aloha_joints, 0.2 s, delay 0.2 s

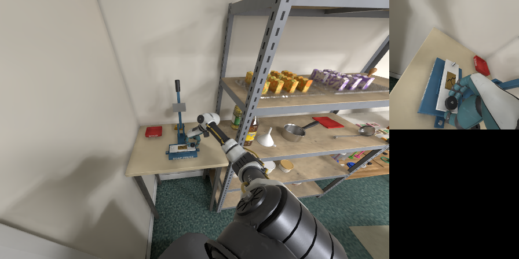R joints 23 46 78 69 -78 -45, 493 -470 59, -1 0 -100, 80 60 -1, 31, tips 15 23 124, 25 69 126, 7 69 125, -10 43 56, -22 42 51. Torso joints 393. Base. Head -44 38. Camera 60 -66 658, 56 -54 -63, -69 -72 1
[0.404, 0.798, 1.360, 1.205, -1.359, -0.792, 0.33, 0.015, 0.023, 0.124, 0.025, 0.069, 0.126, 0.007, 0.069, 0.125, -0.010, 0.043, 0.056, -0.022, 0.042, 0.051, 0.393, 0.000, 0.000, 0.000, -0.764, 0.662]

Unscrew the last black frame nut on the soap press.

[0.197, 0.742, 1.648, 0.665, -1.180, 0.151, 0.35, 0.015, 0.022, 0.124, 0.024, 0.071, 0.126, 0.007, 0.070, 0.125, -0.010, 0.040, 0.061, -0.021, 0.040, 0.055, 0.393, 0.000, 0.000, 0.000, -0.763, 0.662]
